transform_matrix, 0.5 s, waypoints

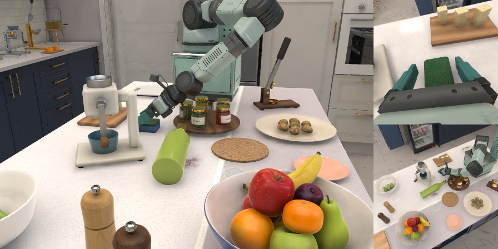R 350 -165 39, 8 -80 -60, -100 -10 0, 94. Camera 1406 313 434, -90 -26 -34, -28 96 -1
matrix: 0.057 -0.995 0.080 0.350 -0.597 -0.098 -0.796 -0.165 0.800 -0.003 -0.600 0.039; gripper: 0.094

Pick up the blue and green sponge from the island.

matrix: 0.057 -0.995 0.081 0.350 -0.598 -0.099 -0.796 -0.165 0.800 -0.003 -0.600 0.039; gripper: 0.054
